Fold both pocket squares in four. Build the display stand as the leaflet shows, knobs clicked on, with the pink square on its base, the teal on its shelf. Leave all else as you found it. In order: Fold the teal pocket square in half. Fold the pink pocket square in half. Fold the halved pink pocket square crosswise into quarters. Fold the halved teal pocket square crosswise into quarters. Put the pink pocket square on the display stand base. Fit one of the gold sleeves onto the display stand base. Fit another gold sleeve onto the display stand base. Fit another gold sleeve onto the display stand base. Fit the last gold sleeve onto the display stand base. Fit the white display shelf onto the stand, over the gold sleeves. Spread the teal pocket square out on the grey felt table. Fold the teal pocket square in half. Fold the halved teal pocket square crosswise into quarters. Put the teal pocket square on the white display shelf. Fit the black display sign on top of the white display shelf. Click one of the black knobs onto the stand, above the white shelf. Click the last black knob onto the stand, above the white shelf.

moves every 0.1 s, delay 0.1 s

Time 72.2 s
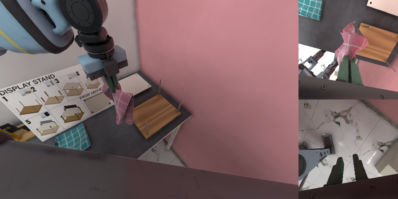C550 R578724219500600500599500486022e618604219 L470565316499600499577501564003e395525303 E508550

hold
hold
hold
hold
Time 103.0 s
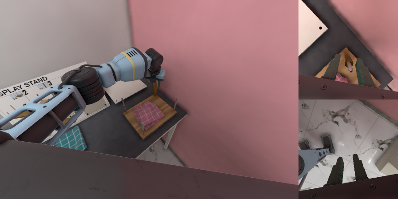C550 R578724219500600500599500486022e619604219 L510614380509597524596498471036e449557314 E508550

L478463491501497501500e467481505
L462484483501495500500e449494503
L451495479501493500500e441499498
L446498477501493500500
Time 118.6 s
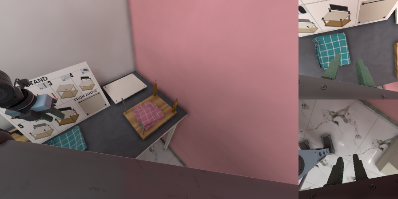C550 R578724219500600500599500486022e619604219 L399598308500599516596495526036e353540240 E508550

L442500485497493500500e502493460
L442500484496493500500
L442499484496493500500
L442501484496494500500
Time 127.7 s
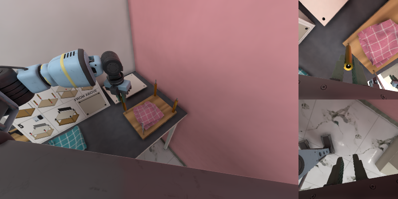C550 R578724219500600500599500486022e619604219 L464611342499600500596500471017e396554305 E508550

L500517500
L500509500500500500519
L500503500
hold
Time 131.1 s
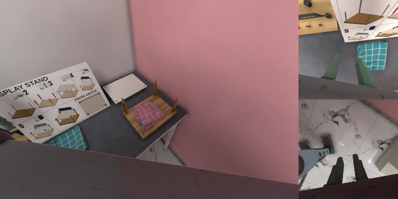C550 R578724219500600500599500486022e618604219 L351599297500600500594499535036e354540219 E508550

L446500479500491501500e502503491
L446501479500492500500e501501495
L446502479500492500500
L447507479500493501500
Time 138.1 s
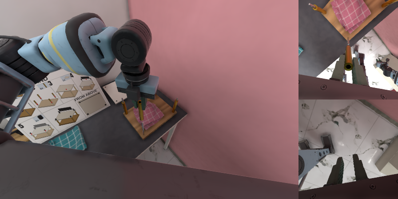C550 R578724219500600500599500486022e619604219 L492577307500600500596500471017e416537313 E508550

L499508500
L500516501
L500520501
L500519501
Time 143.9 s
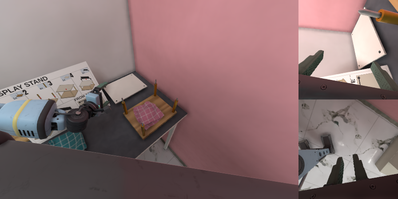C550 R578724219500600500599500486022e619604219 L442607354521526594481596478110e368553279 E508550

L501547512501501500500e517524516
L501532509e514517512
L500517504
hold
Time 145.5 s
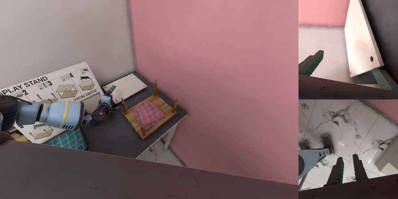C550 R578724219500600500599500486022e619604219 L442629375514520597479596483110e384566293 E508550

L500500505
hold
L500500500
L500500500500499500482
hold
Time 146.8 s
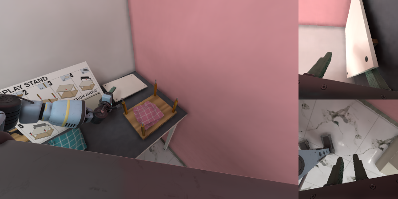C550 R578724219500600500599500486022e619604219 L442629377513521597479596482074e385566294 E508550

hold
hold
L500500500500500500482
hold
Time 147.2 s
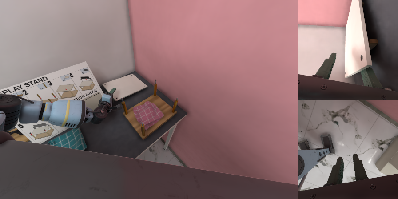C550 R578724219500600500599500486022e619604219 L442629377513521597479596482055e385566294 E508550

hold
hold
L500500500500500500481
hold
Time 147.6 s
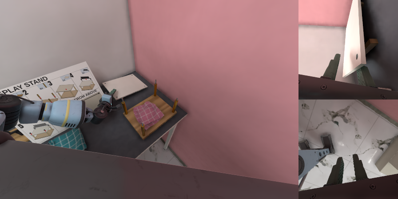C550 R578724219500600500599500486022e619604219 L442629377513521597479596482037e385566294 E508550

hold
hold
L500500500500500500482
hold
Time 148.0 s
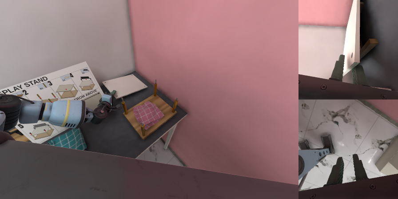C550 R578724219500600500599500486022e619604219 L442629377513521597479596482018e385566294 E508550

hold
L499504500498500501500
hold
hold
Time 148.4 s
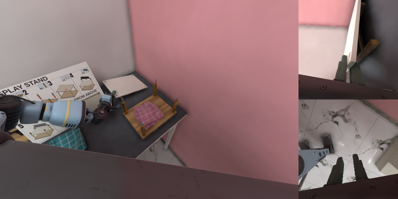C550 R578724219500600500599500486022e619604219 L442628377513518597479597485008e385567294 E508550

hold
hold
L500497500499500497500
L501491501502500493500
L502482502506500490500
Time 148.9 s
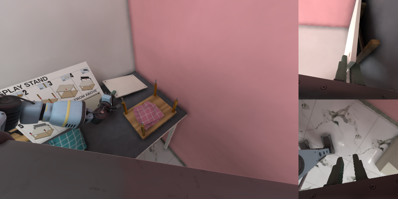C550 R578724219500600500599500486022e619604219 L442628377514518597481597485008e385567294 E508550

L504473503510499488500
L504467499510499488500e496497497
L505460495509500490500e492491496
L505455490506500494500e487485493
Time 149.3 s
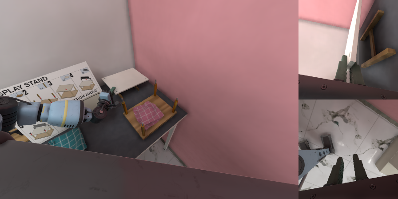C550 R578724219500600500599500486022e619604219 L444618377515506599497600495008e383567292 E508550

L505455486e484483491
L506454483e484482490
L508459478e487485491
L513469471e493492494
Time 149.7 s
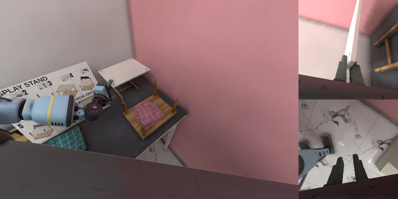C550 R578724218500600500599500486022e619604219 L446599371515502599501600498008e376559288 E508550

L518482464e498500498
L521492460e503507502
L522500459e507511505
L523503458e511515508
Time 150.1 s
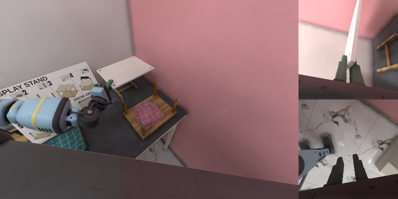C550 R578724218500600500599500486022e619604219 L453590356515501599502600498008e375557287 E508550

L524502458e515517511
L526505460e521522514
L530506463e527525517
L533509466e534531515
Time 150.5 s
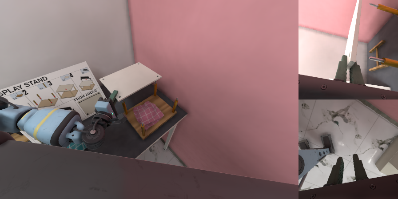C550 R578724219500600500599500486022e619604219 L463591338515501599502600499008e382565292 E508550

L536510469501502500500e535541507
L537511471e534550496
L536512473e532552487
L529508479502500499500e527541484
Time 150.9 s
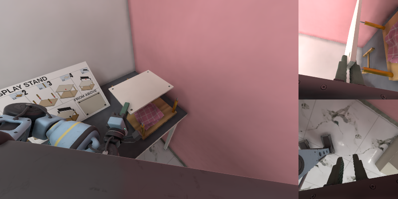C550 R578724218500600500599500486022e619604218 L478596323516502599501600498008e397582294 E508550

L521507485e519529486
L511503492e509515492
Le502505498
L500499500502501499500
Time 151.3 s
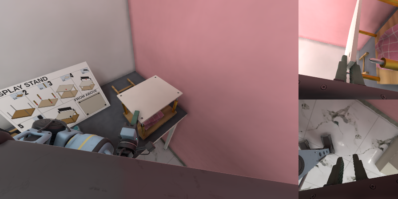C550 R578724219500600500599500486022e619604219 L487600317515501599502600498008e406596289 E508550

hold
hold
L500502499503500500500
L500505498504500501500e499507493
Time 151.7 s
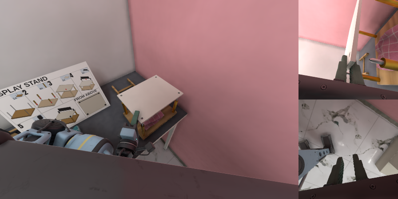C550 R578724219500600500599500486022e619604219 L487599316516501599502600499008e406596289 E508550

L501505497503500501500e499509490
L500503498e499507491
L500503499502500500500e498506492
L500505500e498507492
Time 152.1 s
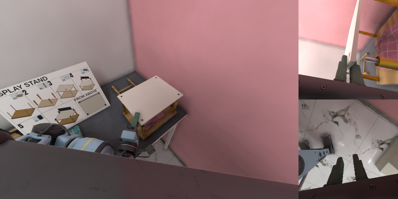C550 R578724219500600500599500486022e619604219 L487601316516498599500600502008e405599286 E508550

L500505500e498507491
L500505500e498506491
L500505500
L500505500
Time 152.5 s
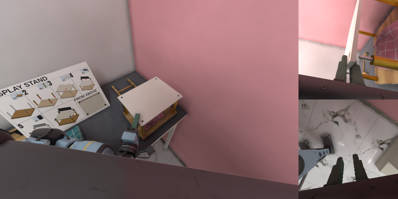C550 R578724219500600500599500486022e619604219 L487604316516497599499600503008e404602282 E508550

L500503499
hold
hold
L500502499
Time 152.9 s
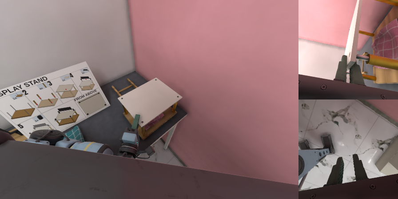C550 R578724219500600500599500486022e619604219 L487606316516498599499600502008e404602282 E508550

L500506500
L501508500
L500509499
L500509499
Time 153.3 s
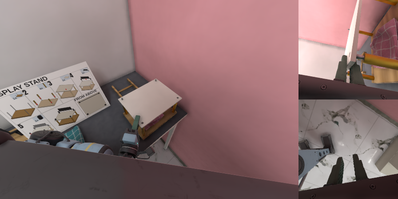C550 R578724219500600500599500486022e619604219 L487608316516498599500600502008e404603281 E508550

L500508499501500499500
L501505500
L501504500500500500522
hold
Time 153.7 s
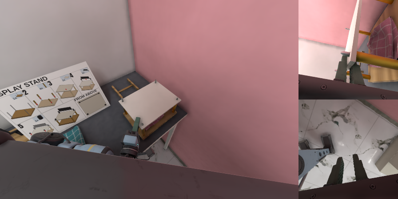C550 R578724219500600500599500486022e619604219 L487612316516498599500600502008e404604280 E508550

L500502499
hold
hold
hold
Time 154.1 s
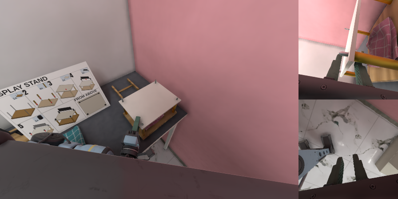C550 R578724219500600500599500486022e619604219 L487612316516498599500600502030e404604280 E508550

L485500496
L469500492500499499504e473489493
L454501494498496496500e465484489
L446502500495491492508e462483485
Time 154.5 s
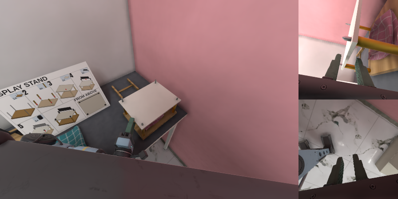C550 R578724219500600500599500486022e619604219 L478612314515498599501600502034e398602278 E508550

L442505508492485488500e467483484
L444507515491481484506e473485487
L446508516490480483500e477485489
L447509514489480483504e478484490
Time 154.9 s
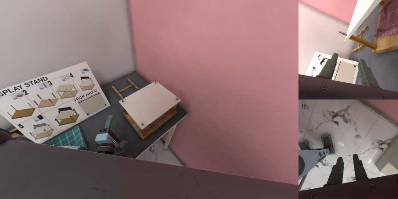C550 R578724219500600500599500486022e619604219 L453615318493510599522597492047e383594272 E508550

L450509511490480483500e480483490
L452512508490480482500e481482490
L454513504489480482500
L457514501489480483500
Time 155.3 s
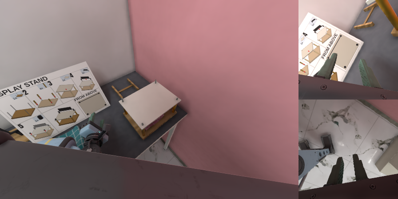C550 R578724219500600500599500486022e619604219 L431620322469530590550586489051e374586267 E508550

L461514498490480483500
L464514496490480483500
L468514493489480482500
L472513491489480482500
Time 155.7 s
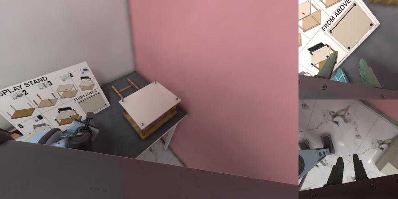C550 R578724219500600500599500486022e619604219 L414626321456553572573568495051e367578262 E508550

L476513488489480483500
L480512486489480483500
L484510486489480483500
L488509486489480482500
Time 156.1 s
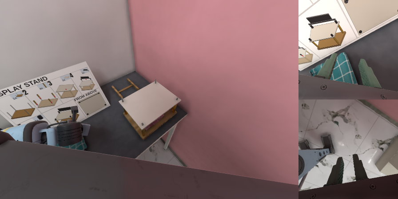C550 R578724219500600500599500486022e619604219 L404631316455575548588546511051e362570259 E508550

L492507487489481482500
L494504487489481482500
L498502488489480483500
L501500490489480483500
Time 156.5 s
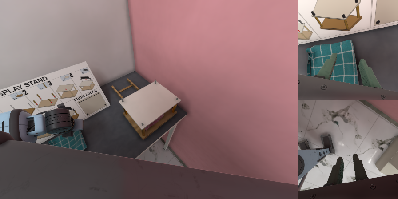C550 R578724219500600500599500486022e619604219 L401634311467592522591525533051e358561256 E508550

L504497491490480482500
L506496492490481483500
L505496494492485486500
L504497496494489490500
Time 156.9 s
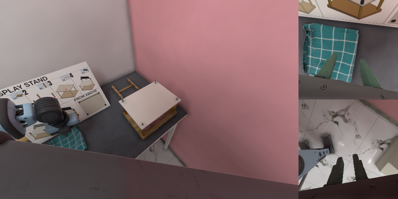C550 R578724219500600500599500486022e619604219 L402633307489599501582509556051e357555254 E508550

L502499498497494495500
hold
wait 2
L500502499499501500495
L502514498
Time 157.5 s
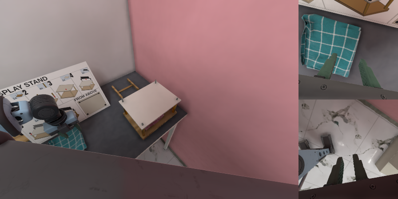C550 R578724219500600500599500486022e619604219 L403632306495600497578505562051e356553253 E508550

L503527497500500500500
L503530497
L502526497
L500519499
